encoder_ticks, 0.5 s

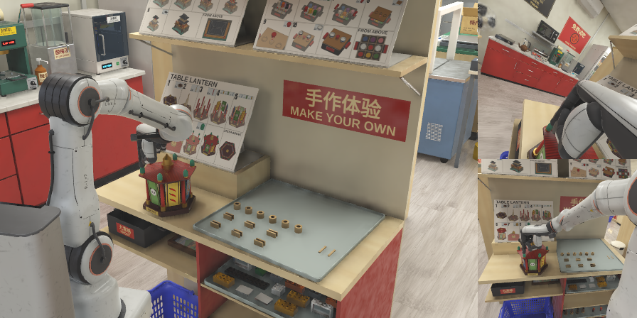R joints 14 -1 121 54 58 -111, 588 71 170, 18 30 -94, 74 59 33, 0, tips 30 62 114, 25 66 176, 9 62 106, -14 57 94, -31 55 85. Torso joints 453. Base. Camera -814 -572 831, 90 21 -39, 22 -97 0
2209,2039,3420,2664,2711,788,0,30,62,114,25,66,176,9,62,106,-14,57,94,-31,55,85,453,0,0,2048

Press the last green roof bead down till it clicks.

2205,2025,3408,2632,2717,824,0,30,63,114,24,71,178,9,62,106,-14,57,94,-32,55,86,452,0,0,2048
